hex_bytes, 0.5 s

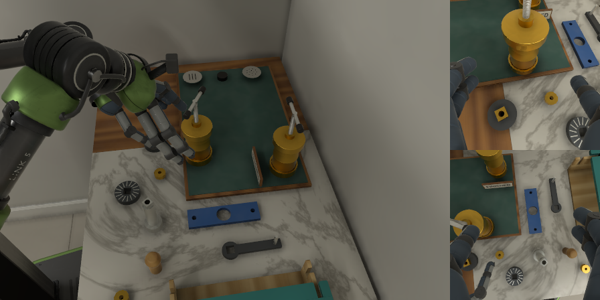R -72 464 427, 55 84 -1, 11 -8 -99, 110, tips 0 -64 146, 12 63 147, -12 64 147. L -148 594 565, 78 62 -9, -13 2 -99, 110, tips 0 64 145, 12 -63 147, -12 -63 147. Base. Camera 720, 1 78 63, 100 -1 0

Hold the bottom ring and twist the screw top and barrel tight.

8037F68088008008002048008008008008008008008008007FE7F87FC8007FA7F11F5800800800800800800800800800800800800
